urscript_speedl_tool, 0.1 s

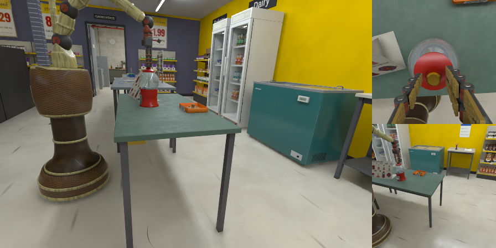R -280 -3 1461, 0 100 0, 29 0 -96, 46. Base. Camera 1050, 1 29 96, 100 -4 0

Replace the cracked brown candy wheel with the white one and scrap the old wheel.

speedl(in_tool([0.000, -0.002, -0.070, 0.00, 0.00, 0.00]), a=5)
rq_move(166)
set_base([0.000, 0.000, 0.00])
